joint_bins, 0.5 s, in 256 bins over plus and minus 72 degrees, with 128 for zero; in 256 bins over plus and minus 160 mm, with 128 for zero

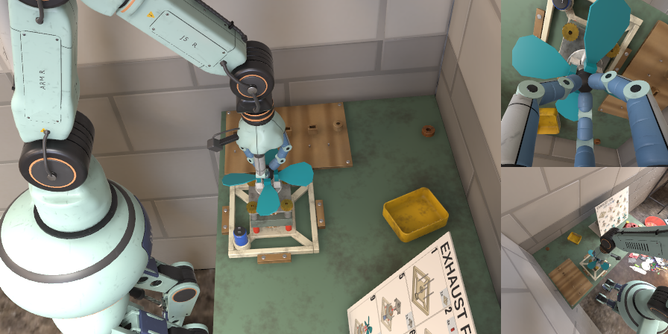R joints 11 3 127 3 41 -81, 339 -68 168, 1 1 -100, 38 93 1, 12, tips 0 -12 145, 12 7 145, -13 9 146. Torso joints 275. Base. Camera 215 -779 1035, 8 64 -77, 96 -25 -10

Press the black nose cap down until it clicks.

128 127 128 128 129 128 33 128 107 139 153 142 146 102 144 146 128 128 128 128
